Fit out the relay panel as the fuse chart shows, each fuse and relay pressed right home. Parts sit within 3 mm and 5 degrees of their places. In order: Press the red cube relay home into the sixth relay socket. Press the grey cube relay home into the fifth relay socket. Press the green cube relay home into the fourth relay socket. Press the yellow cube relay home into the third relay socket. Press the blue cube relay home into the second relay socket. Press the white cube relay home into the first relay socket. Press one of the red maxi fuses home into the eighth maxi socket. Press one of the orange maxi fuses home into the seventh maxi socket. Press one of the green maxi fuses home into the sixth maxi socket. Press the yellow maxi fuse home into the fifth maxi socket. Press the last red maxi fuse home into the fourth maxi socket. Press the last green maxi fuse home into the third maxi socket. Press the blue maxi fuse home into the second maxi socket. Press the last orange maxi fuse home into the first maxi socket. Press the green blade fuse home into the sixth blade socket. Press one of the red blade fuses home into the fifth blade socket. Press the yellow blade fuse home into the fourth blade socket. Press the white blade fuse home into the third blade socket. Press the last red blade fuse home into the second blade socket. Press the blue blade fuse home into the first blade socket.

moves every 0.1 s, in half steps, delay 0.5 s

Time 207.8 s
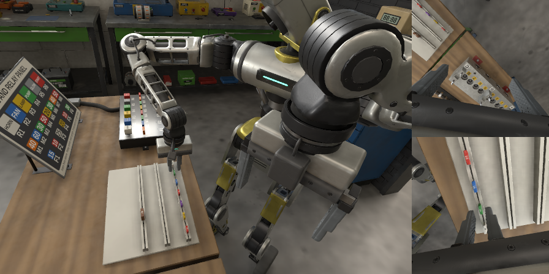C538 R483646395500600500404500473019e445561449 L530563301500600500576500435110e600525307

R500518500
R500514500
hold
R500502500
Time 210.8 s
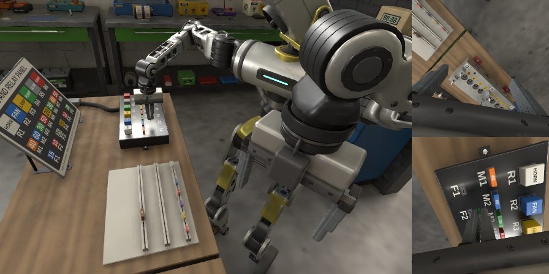C538 R449637463500600499404500473004e490561516 L530563301500600500576500435110e600525307

R489504606e518502503
R491506594e510504501
R494510574e502502500
R498512556e500508500
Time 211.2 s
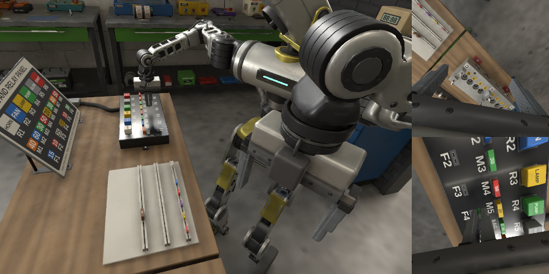C538 R443637489500600499404500473004e503561520 L530563301500600500576500435110e600525307

R497514532
R498514514
R499508504
hold
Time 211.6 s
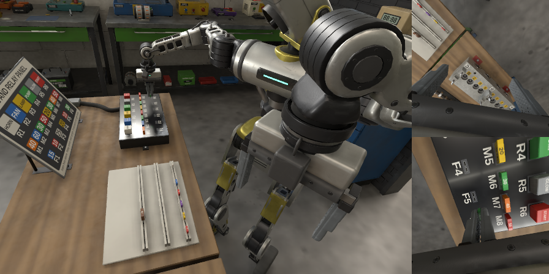C538 R440638512500600500404500473004e508561521 L530563301500600500576500435110e600525307

hold
hold
R500504498
R500508498
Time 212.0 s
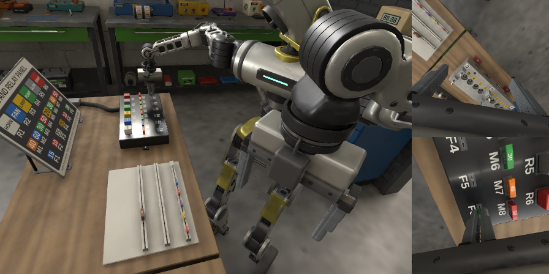C538 R440641518500600500404500473004e508562521 L530563301500600500576500435110e600525307

R498510498
R498510500
R500510500
R500514500
R500518500
